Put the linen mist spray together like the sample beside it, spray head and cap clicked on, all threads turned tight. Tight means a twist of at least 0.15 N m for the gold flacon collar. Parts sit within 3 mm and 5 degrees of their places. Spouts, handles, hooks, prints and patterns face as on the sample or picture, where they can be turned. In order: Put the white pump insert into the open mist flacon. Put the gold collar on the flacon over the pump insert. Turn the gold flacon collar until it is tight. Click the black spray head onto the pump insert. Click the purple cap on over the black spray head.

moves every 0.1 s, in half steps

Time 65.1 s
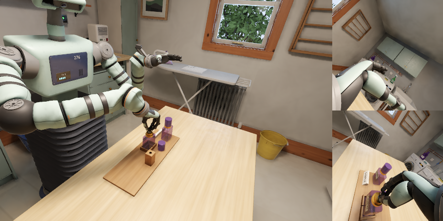C529 R493604399496599515590498543008t512525604i521546605m505545605e414567343 L509539438539493408410519460080t513510603i518411604m503411605e461611505

Rt500499500i500501500m500502500
Rt500498500i500502500m500502500
Rt500498500i500503500m500503500
Rt500495500i500508500m500508500
Rt500492500i500513500m500512500
Rt500494500m500511500
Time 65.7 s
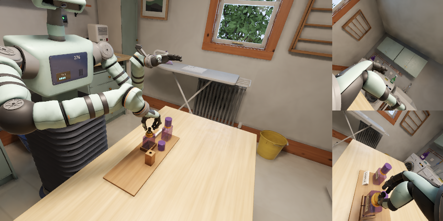C529 R493603399496599515590498543025t512519604i521556605m505556605e414567343 L509539438539493408410519460080t513510603i518411604m503411605e461611505

Rt500498500
Ri499502500
hold
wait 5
R504502499492500499500
R503502500485500496500
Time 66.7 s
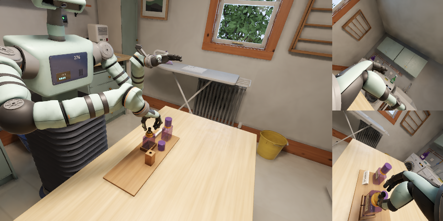C529 R493603399496599512590498543030t512518604i520560605m505560605e414567343 L509539438539493408410519460080t513510603i518411604m503411605e461611505

R501502502484500495500
R503500500484500495500
R503500500488500497500
R504504499494500499500
R504504499
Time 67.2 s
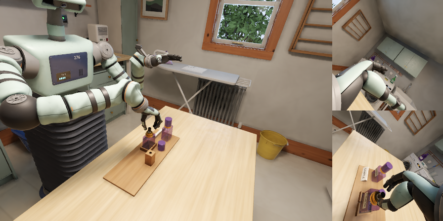C529 R493603399500600500590500543030t512518604i520560605m505560605e415564344 L509539438539493408410519460080t513510603i518411604m503411605e461611505

hold
hold
R500508497t500505500i500496500m500496500
R499512498498498501500
R500510497i500495500
R503504498500500500500t500504500i500495500m500496500
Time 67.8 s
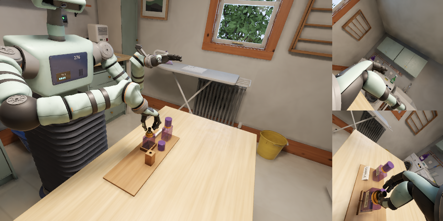C529 R492604399499600499590501544022t512522604i520556605m505557605e415565344 L509539438539493408410519460080t513510603i518411604m503411605e461611505

Ri500495500m500496500
Rt500503500i500495500
R503504498t500503500i500495500m500496500
Rt500503500i500495500m500496500
Rt500503500i500495500m500496500
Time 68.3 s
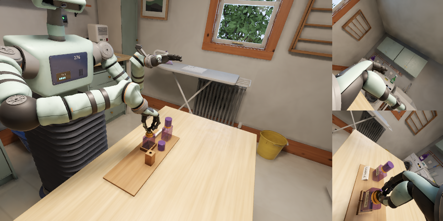C529 R492604399500600500590501543012t513526604i520549605m505551605e415565344 L509539438539493408410519460080t513510603i518411604m503411605e461611505

Rt500499500m500496500
Ri500500499m500496500
Rm500496500
R505506496505500506500m500498500
R505506496510500513500t500505499i500496499
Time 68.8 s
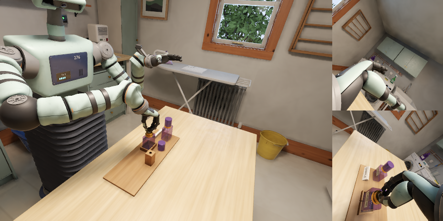C529 R492604399496600502590502543010t513525604i520549605m505546605e415565344 L509539438539493408410519460080t513510603i518411604m503411605e461611505

R506504495511500514500t501508498i499495499m500499498
R506504495510500513500t501506499m500499499
R505504496506500508500t501507499m500498499
Rt501507498i499495499
hold
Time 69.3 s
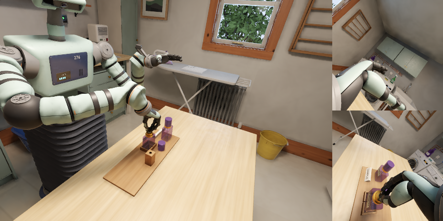C529 R492604399489599508590507544008t513527604i520548605m505547605e417564345 L509539438539493408410519460080t513510603i518411604m503411605e461611505

hold
Rt500503499i499497499m500499499
Rt500500501i500500499m500499500
Rt500499500i500501500m500501500
Rt500498500i500502500m500502500
Rt500498500i500503500m500503500
Rt500497500i500503500m500504500
Rt500492500i500510500m500511500
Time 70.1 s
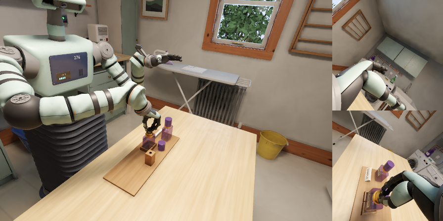C529 R492605398489599508590507544014t512524604i520551605m505550605e417564345 L509539438539493408410519460080t513510603i518411604m503411605e461611505

Ri500510500m500511500
Rt500495500
hold
hold
hold
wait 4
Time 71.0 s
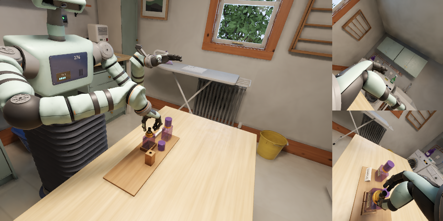C529 R492605398489599508590507544031t512517604i520561605m505560605e417564345 L509539438539493408410519460080t513510603i518411604m503411605e461611505

R504502499496500495500
R503500500490498487500
R500498500489498486500
R500500500492500489500
R502502499494500492500
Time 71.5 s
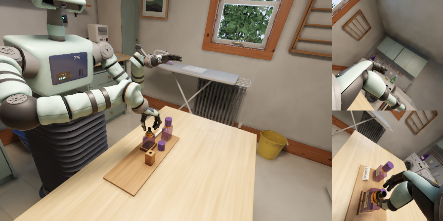C529 R492604399499600500590501544031t512517604i520561605m505560605e415564344 L509539438539493408410519460080t513510603i518411604m503411605e461611505

hold
hold
hold
R504506499t500506500i500494500m500496501
hold
Rt500506500i500494500m500496500
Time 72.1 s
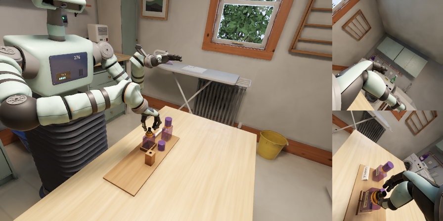C529 R492604399500600500590500544024t512521605i520557606m505558606e415565344 L509539438539493408410519460080t513510603i518411604m503411605e461611505

R503504498t500505500i500494500m500494500
Rt500504500i500494500m500494500
Rt500504500i500494500m500495500
Rt500504500i500494500m500494500
Rt500501500i500494500m500494500
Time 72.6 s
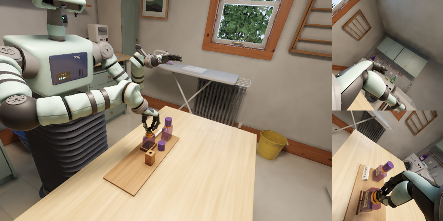C529 R492604399500600500590500544011t512526605i521549606m505550606e415565344 L509539438539493408410519460080t513510603i518411604m503411605e461611505

Rt500499500i499497500m500494500
Ri499499499m500494499
Rt501505499i499496499m500499499
R503504498503500500500t501511497i499494498m500498498
R505506496507500502500t501513496
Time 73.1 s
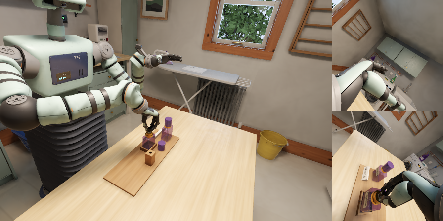C529 R492604399500600500590500544008t512526605i521546606m505546605e415565344 L509540438539493408410519460080t513510603i518411604m503411605e461611505

R505506494512500503500t501511497i499494498m500496498
R504504495515500504500
R504504495514500505500t502511497i498493497
Rt501510497
R505504496503500500500
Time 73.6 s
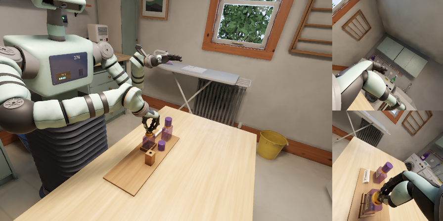C529 R492604398497599511590498544006t512528604i521546606m506546605e414567343 L509540438539493408410519460080t513510603i518411604m503411605e461611505

Ri498494498
hold
Rt501507499i499495499m499497499
Rt500502499i500498499m500499499
Rt500499500i500500499m500501500
Rt500499500i500501500
Rt500498500i500502500m500502500
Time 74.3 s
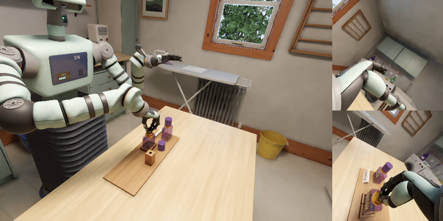C529 R492604398497599511590498544010t512526605i521548606m506547605e414567343 L509539438539493408410519460080t513510603i518411604m503411605e461611505

Rt500498500i500503500m500503500
Rt500494500i500507499m500508500
Rt501490500i499513499m500512500
Rt501493500i499511500
Rt501497500i499507500
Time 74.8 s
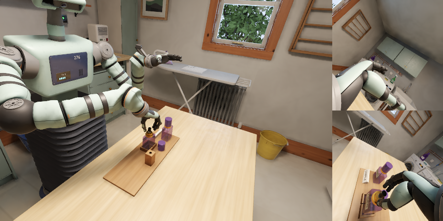C529 R492604398497599511590498544030t513517605i520560605m506559605e414567343 L509539438539493408410519460080t513510603i518411604m503411605e461611505

Ri499502500
Rt500501500
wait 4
R504504499498500501500
R503502500492500499500
R503500500485500496500
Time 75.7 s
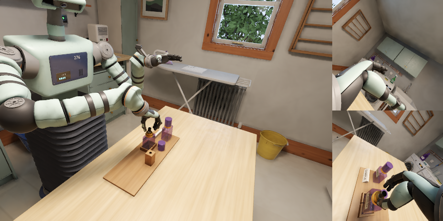C529 R492604398498600507590499544030t513518605i520561605m506560605e414566343 L509539438539493408410519460080t513510603i518411604m503411605e461611505

R503500500485500496500
R503500500489500496500
hold
hold
hold
R503506500498498501500t500506500i500495500m500495500
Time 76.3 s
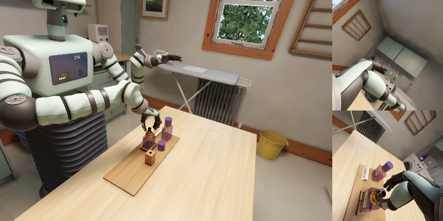C529 R492604398500600500590500544030t513518605i520561605m506560605e415565343 L509539438539493408410519460080t513510603i518411604m503411605e461611505

hold
Rm500495500
Rt500505500i500495500m500495500
R502504499t500504500i500495500m500495500
Rt500505500i500495500m500495500
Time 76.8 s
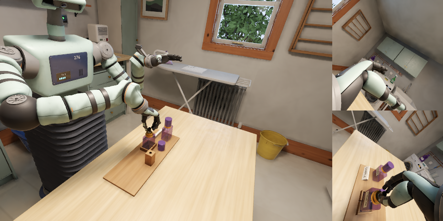C529 R492604399500600499589500545016t513525605i520554605m506553605e415565344 L509539438539493408410519460080t513510603i518411604m503411605e461611505

Rt500505500i500495500m500495500
Rt500500499i500495500m500495500
Rt500499500i500495500m500495500
Ri500494500m499500500
Rt500506499i500499499m499498499
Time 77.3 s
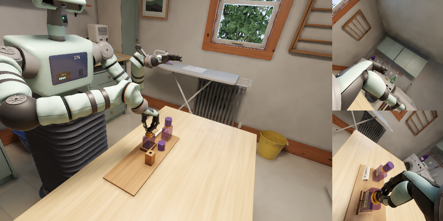C529 R492604399500600499589500545010t513525605i520547606m506548606e415565344 L509539438539493408410519460080t513510603i518411604m503411605e461611505

Rt501513497i499498499m499496498
R503508498t501514496i499497498m500495498
R503510498t501512496
R504510499501492502500t501512496i499494498m500494497
R506508498501482502500t501513496i499493498m500493497
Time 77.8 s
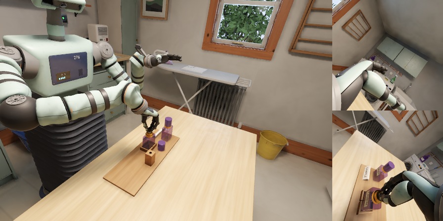C529 R492605399500600500588500547007t513529604i520548605m505547605e415565344 L508539438539493408410519460080t513510603i518411604m503411605e461611505

R506508498500474500500t501515495i498493497m499492497
R504508499500466500500i498492497
R504508499500462500500i498493497m499494497
R504508499501464502500
R503508498500470503500
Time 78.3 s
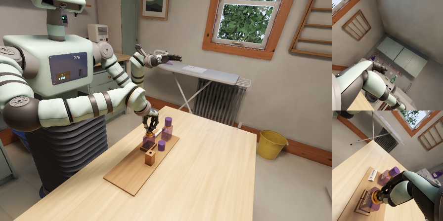C529 R492605399500600500571500571006t514528605i520548605m504545605e416566345 L509539438539493408410519460080t513510603i518411604m503411605e461611505

R503508498498478501500
R504506499500488500500
Rt498515494i499492497m501496498
hold
hold
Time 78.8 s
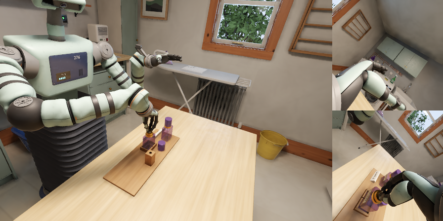C529 R492605399499600500563501578006t515529604i520548605m505546604e417567346 L509539438539493408410519460080t513510603i518411604m503411605e461611505

R504508499500494500500
R504508499500488500500
R503508498500484500500
R503508498500480500500t497515495
R504508499501482502500
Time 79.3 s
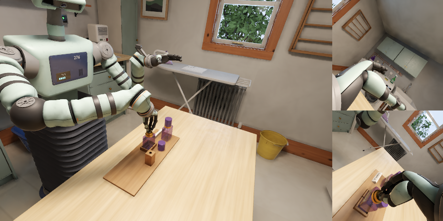C529 R492605399500600500553500584006t515529604i521548605m506546605e418567348 L509539438539493408410519460080t513510603i518411604m503411605e461611505

R504506499500486503500
hold
R504508499500498500500
hold
hold
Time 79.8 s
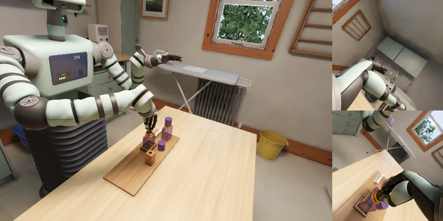C529 R492605399499600500548501588006t514529604i521548605m506546605e419567349 L509539438539493408410519460080t513510603i518411604m503411605e461611505

R503506498t499508498i499496499m500497499
R503504498t501500500i500499500m500499500
Rt500499500i500501500m500501500
Rt500498500i500502500m500501500
Rt500498500i500502500m500502500
Rt500498500i500503500m500503500
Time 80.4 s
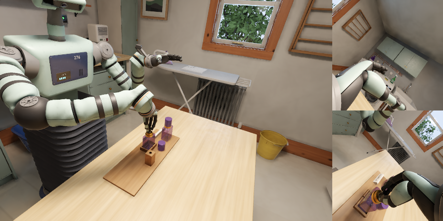C529 R492605399499600500548501588011t514526605i521550606m506548605e419567349 L509539438539493408410519460080t513510603i518411604m503411605e461611505

R504502499500508500500t499492500i500509500m500511500
R504502499500518500500i499510500m500515500
R503500498500532500500m500510500
R505500496500542500500m500504500
R504500499500542500500
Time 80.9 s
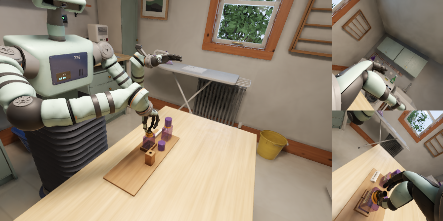C529 R492604399499600499563501577029t513519605i520560606m506562605e417566346 L509539438539493408410519460080t513510603i518411604m503411605e461611505

R504502499500536500500m500499500
R504502499500526500500
R505502496500518500500
R503504498500510500500
R503504498500504500500
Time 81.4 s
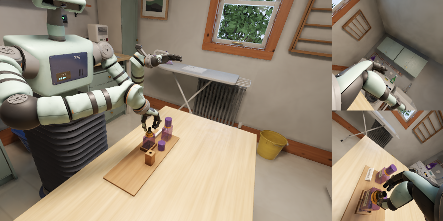C529 R492604399499600500582501557030t513518605i520560606m506561605e416564344 L509539438539493408410519460080t513510603i518411604m503411605e461611505

hold
hold
R504502499
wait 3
R503506498t500506500i500494500m500495500
R503508498502500499500
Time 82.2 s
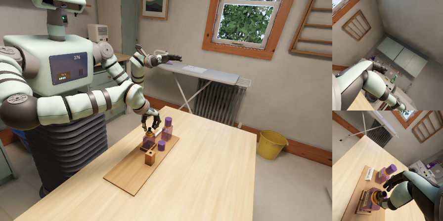C529 R492604399500600500582501557025t513521605i520558606m506558605e416564344 L509539438539493408410519460080t513510603i518411604m503411605e461611505

Ri500494500m500495500
Rt500505500i500494500m500495500
Rt500504500i500494500m500495500
Rt500505500i500494500m500495500
Rt500505500i500494500m500495500
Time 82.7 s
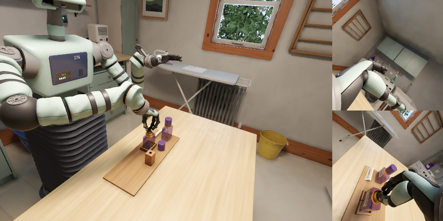C529 R492604399500600500582500557011t513527605i520549606m506551605e415565344 L509539438539493408410519460080t513510603i518411604m503411605e461611505

Rt499500500i500494500m500495500
Ri500498499m500495500
Rt500504499i499497499m500499500
R506508498t501511497i499496498m499498498
R504510499500502500500t502517495i498493498m499496497
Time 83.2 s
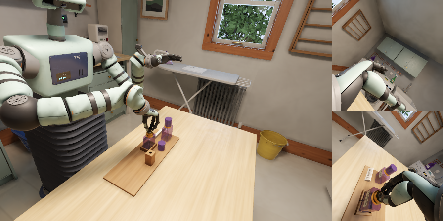C529 R492605399500600500582500557007t513527605i520546606m505548605e415565344 L509539438539493408410519460080t513510603i518411604m503411605e461611505

R503510498500510500500t501515496
R503508498500518500500t502515495
R506508498500528500500t502516495i498492497m500495498
R506508498501536502500t503517494
R505508496501534502500
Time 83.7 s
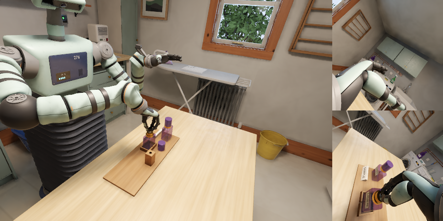C529 R492605399500600501593500536006t511529605i520545606m505548605e415564344 L509539438539493408410519460080t513510603i518411604m503411605e461611505

R505508496498524501500m500494497
R505508496498514501500
hold
R503508498
hold
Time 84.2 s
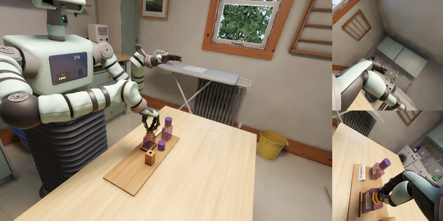C529 R492605399500600500596500528006t511529604i520545606m506549605e416563344 L509539438539493408410519460080t513510603i518411604m503411605e461611505

hold
R505508496500508500500
R505508496500516500500
R503508498500520500500t505516495m499492497
R503508498500520500500
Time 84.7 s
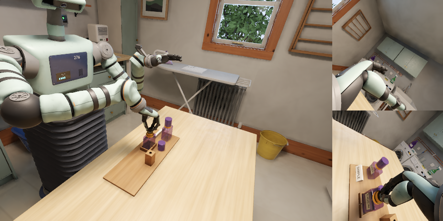C529 R492605399500600500599500516006t511529604i520545606m505549605e416563344 L509539438539493408410519460080t513510603i518411604m503411605e461611505

hold
hold
hold
R505506496t502508498i499496499m500496499
R505504496t499500500i500499500m500500501
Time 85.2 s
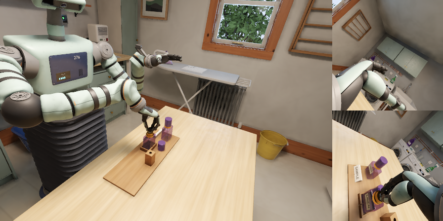C529 R492605399500600500599500514006t512529605i520546606m505549605e417563345 L509539438539493408410519460080t513510603i518411604m503411605e461611505

Rt500499500i500501500m500501500
Rt500499500i500502500m500502500
Rt501499499i500502499m500502499
Rt501498500i500503500m500503500
R505500496t501492500i501512500m500508500
R506496495t501490500i499516499m500510500
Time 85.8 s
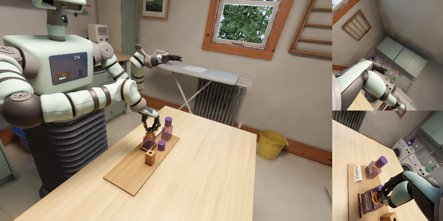C529 R493605399500600500599500513016t512524605i520551606m505554605e417563345 L509539438539493408410519460080t513510603i518411604m503411605e461611505

R505498496t501493500i500511500m500507500
Ri500504500
hold
hold
R506486498500498500500t500497500i500503500m500504500
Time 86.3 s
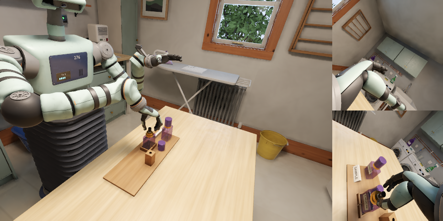C529 R493604399500600500599500514031t513517605i520561606m505560605e417562345 L509539438539493408410519460080t513510603i518411604m503411605e461611505

R513472498500494500500t500491500i500509500m500510500
R538482497500484500500t500487500i500513500m500514500
R559506498500474500500
R555542496500458500500m500506500
R539572495500444500500
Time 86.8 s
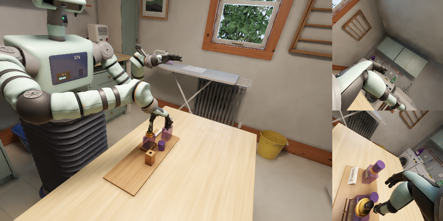C529 R503605398499600500592501539057t512505605i520574606m505575605e421563350 L509540438539493408410519460080t513510603i518411604m503411605e461611505

R528576497500442500500
R522560496499446498500
R518540497499466498500
R513526498499486498500
hold
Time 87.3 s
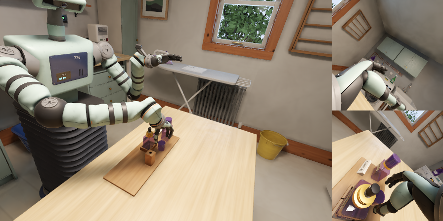C529 R507617398500600500574501567058t512504605i520574606m505575605e424571358 L509539438539493408410519460080t513510603i518411604m503411605e461611505

R505506496
R505504496500500500500
hold
hold
R505522496t500501500i500499500m500497500
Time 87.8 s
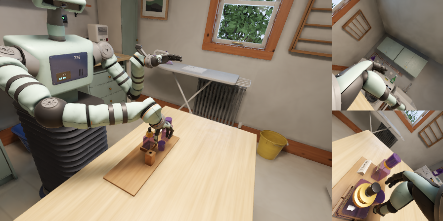C529 R507617398500600499574500567058t512504605i520574606m505575605e424571358 L509539438539493408410519460080t513510603i518411604m503411605e461611505

R503538498t500503500i500496500m500495500
R503536498
R505528496t500503500i500496500m500495500
R506516498t500503500i500496500m500495500
Rt500503500i500496500m500495500
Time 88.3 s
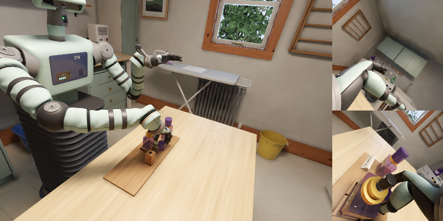C529 R506624398500600499574500567048t513508605i520569606m505567606e424575360 L509539438539493408410519460080t513510603i518411604m503411605e461611505

R505504496t500503500i500495500m500495500
Rt500503500i500495500m500495500
Rt500504500i500495500m500494500
Rt500504500i500494500m500494500
Rt500504500i500494500m500494500
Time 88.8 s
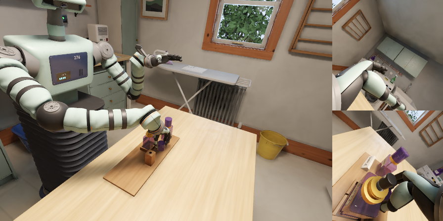C529 R506624398500600499574500567035t513513605i520561606m505559606e424575359 L509539438539493408410519460080t513510603i518411604m503411605e461611505

Rt500505500i500494500m500494500
Rt500505500i500493500m500494500
Rt500501500i500493500m500499500
Rt500503499i500498499m500498499
Rt500509498i499497498m500496498
